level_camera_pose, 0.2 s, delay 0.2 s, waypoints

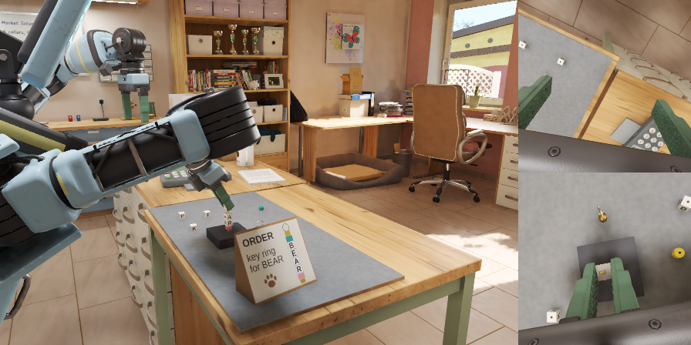R -85 316 935, 43 87 25, 50 0 -86, 15. L -360 118 1146, 0 100 0, -64 0 77, 110. Base. Camera 425, 0 25 97, 100 1 0
R479579484543587525550500414015 L410529537500600500436500577110 B500500500

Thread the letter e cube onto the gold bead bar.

R479581484543587525551500414010 L410529536
